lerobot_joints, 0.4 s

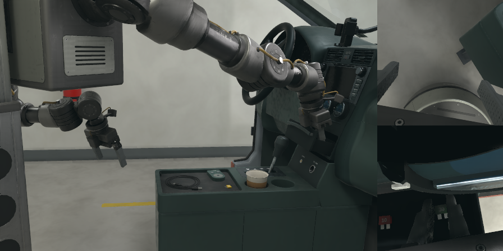R joints 62 16 -15 26 -30 -67 67, 761 -412 136, 28 -18 -94, -65 -76 -4, 18. L joints 13 30 -68 126 29 -96 42, 364 151 58, 37 0 -93, 0 -100 0, 110. Torso joints 626. Camera -391 -746 439, 78 59 -22, 61 -79 2
{"right_j1.pos": 61.7, "right_j2.pos": 16.2, "right_j3.pos": -15.4, "right_j4.pos": 26.5, "right_j5.pos": -30.5, "right_j6.pos": -66.7, "right_j7.pos": 67.5, "right_grip.pos": 16, "left_j1.pos": 13.4, "left_j2.pos": 29.7, "left_j3.pos": -67.8, "left_j4.pos": 125.5, "left_j5.pos": 29.3, "left_j6.pos": -95.9, "left_j7.pos": 41.7, "left_grip.pos": 100, "t1.pos": 625.6}

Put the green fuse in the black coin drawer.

{"right_j1.pos": 62.0, "right_j2.pos": 16.0, "right_j3.pos": -15.7, "right_j4.pos": 25.3, "right_j5.pos": -29.5, "right_j6.pos": -65.9, "right_j7.pos": 66.7, "right_grip.pos": 30, "left_j1.pos": 13.4, "left_j2.pos": 29.6, "left_j3.pos": -67.8, "left_j4.pos": 125.5, "left_j5.pos": 29.3, "left_j6.pos": -95.9, "left_j7.pos": 41.6, "left_grip.pos": 100, "t1.pos": 625.6}
